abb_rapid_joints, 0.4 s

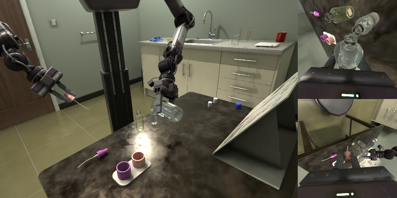R joints 23 87 -86 109 -7 19 -98, 281 -275 177, 24 65 -72, -39 75 54, 21. L joints 9 34 -59 88 -2 -24 -88, 453 57 97, 56 -40 -72, -17 80 -57, 63. Torso joints 931. Base. Camera 978 -237 436, -83 36 -42, 42 91 -6
T_ROB_R: MoveAbsJ [22.7,86.8,-86.3,108.6,-6.6,18.9,-98.4], vmax, fine, tool0;
T_ROB_R: g_MoveTo 21.5;
T_ROB_L: MoveAbsJ [8.9,33.9,-58.5,87.8,-1.9,-24.0,-87.9], vmax, fine, tool0;
T_ROB_L: g_MoveTo 63.3;
Set_torso [930.9];
Set_base [0.0,0.0,0.0];

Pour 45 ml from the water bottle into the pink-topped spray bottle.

T_ROB_R: g_MoveTo 12.5;
T_ROB_L: MoveAbsJ [9.1,33.7,-58.4,87.7,-2.7,-24.1,-87.3], vmax, fine, tool0;
T_ROB_L: g_MoveTo 53.4;
